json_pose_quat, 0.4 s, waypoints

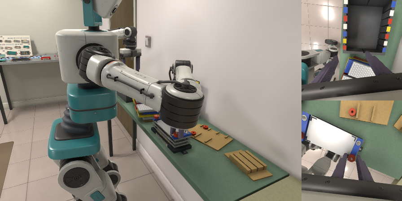R 342 -245 85, 0 0 -100, 39 -92 0, 30. L 301 335 177, 0 0 -100, 94 35 0, 91. Base. Camera 2 -863 500, 32 87 -37, 94 -33 2
{"right": {"position": [0.342, -0.245, 0.085], "rotation": [0.001, 0.980, 0.200, 0.000], "gripper": 0.030}, "left": {"position": [0.301, 0.335, 0.177], "rotation": [0.002, -0.569, -0.822, -0.001], "gripper": 0.091}, "base": [0.000, 0.000, 0.000]}

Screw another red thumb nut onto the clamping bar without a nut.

{"right": {"rotation": [0.001, 0.905, 0.426, 0.000], "gripper": 0.019}, "left": {"position": [0.301, 0.335, 0.176]}}
